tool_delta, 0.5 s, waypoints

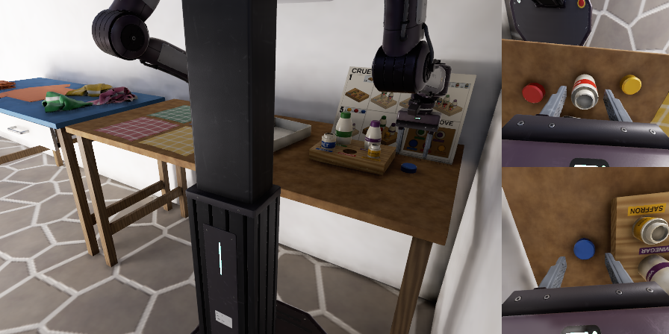R 489 365 934, 0 100 0, -83 0 55, 64. L -57 380 993, 0 100 0, -83 0 55, 62. Base. Camera 1232, 0 41 91, 100 1 0

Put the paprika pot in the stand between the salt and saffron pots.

R500500500 L500500502500500500460 B500500500
